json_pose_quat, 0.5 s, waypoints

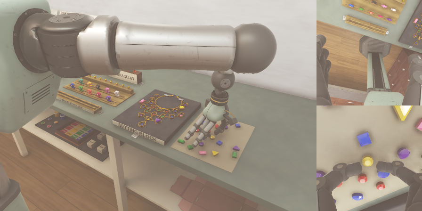R 417 -508 16, -4 4 -100, -76 65 6, 20, tips 0 -20 129, 23 102 129, 0 18 131, -23 102 129. L 542 142 495, 0 0 -100, 0 -100 0, 126, tips 0 76 145, 23 -74 147, 0 -74 147, -23 -74 147. Base. Camera -313 -558 589, 80 29 -53, 33 -94 -1
{"right": {"position": [0.417, -0.508, 0.016], "rotation": [0.011, 0.418, -0.908, -0.027], "gripper": 0.020, "thumb": [0.000, -0.020, 0.129], "index": [0.023, 0.102, 0.129], "middle": [0.000, 0.018, 0.131], "ring": [-0.023, 0.102, 0.129]}, "left": {"position": [0.542, 0.142, 0.495], "rotation": [0.001, -1.000, 0.000, 0.001], "gripper": 0.126, "thumb": [0.000, 0.076, 0.145], "index": [0.023, -0.074, 0.147], "middle": [0.000, -0.074, 0.147], "ring": [-0.023, -0.074, 0.147]}, "base": [0.000, 0.000, 0.000]}

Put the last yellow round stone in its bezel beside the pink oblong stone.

{"right": {"position": [0.419, -0.508, 0.007], "rotation": [0.010, 0.380, -0.925, -0.028], "gripper": 0.021, "ring": [-0.023, 0.102, 0.130]}, "left": {"position": [0.541, 0.141, 0.495], "rotation": [0.000, -1.000, 0.000, 0.001]}}
